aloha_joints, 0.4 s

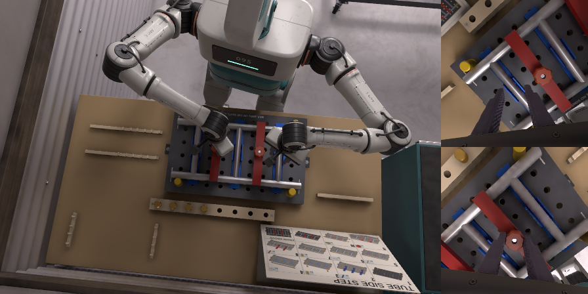R joints 119 14 -109 103 -64 74 118, 387 -13 928, 0 0 -100, -61 -79 0, 35. L joints 94 52 -75 124 102 -103 -125, 357 200 950, 0 0 -100, -32 -95 0, 41. Torso joints 294. Base. Camera 659 95 2110, -23 -8 -97, -30 95 -1
[1.632, 0.905, -1.314, 2.157, 1.777, -1.804, -2.190, 0.32, 2.079, 0.241, -1.907, 1.795, -1.120, 1.288, 2.059, 0.28, 0.294, 0.000, 0.000, 0.000]

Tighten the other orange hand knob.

[1.633, 0.905, -1.313, 2.157, 1.778, -1.805, -2.190, 0.32, 2.147, 0.214, -1.981, 1.794, -1.051, 1.226, 2.526, 0.00, 0.294, 0.000, 0.000, 0.000]
